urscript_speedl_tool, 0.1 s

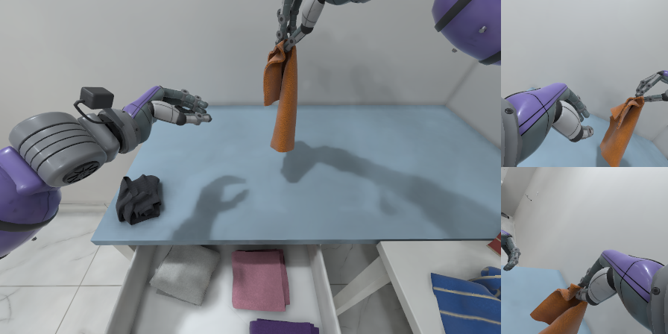R 66 123 463, -29 91 30, -64 -42 64, 1, tips 17 35 125, 21 52 126, 4 51 126, -13 47 121. L -94 220 362, 84 40 37, 34 13 -93, 18, tips 15 -31 125, 21 -64 125, 4 -64 126, -12 -64 122. Base. Head 0 46. Camera 1280, 0 72 70, 100 0 0

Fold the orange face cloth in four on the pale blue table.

speedl(in_tool([-0.017, 0.009, 0.004, 0.00, 0.00, 0.00]), a=5) # right
rq_move(255) # right
set_thumb([0.000, 0.000, 0.000]) # right
set_index([0.000, 0.000, 0.000]) # right
set_middle([0.000, 0.000, 0.000]) # right
set_ring([0.000, 0.000, 0.000]) # right
speedl(in_tool([0.039, 0.005, 0.060, 0.30, 0.21, -0.51]), a=5) # left
rq_move(207) # left
set_thumb([0.000, 0.000, 0.000]) # left
set_index([0.000, 0.000, 0.000]) # left
set_middle([0.000, 0.000, 0.000]) # left
set_ring([0.000, 0.000, 0.000]) # left
set_base([0.000, 0.000, 0.00])
set_head([0.00, 0.00])
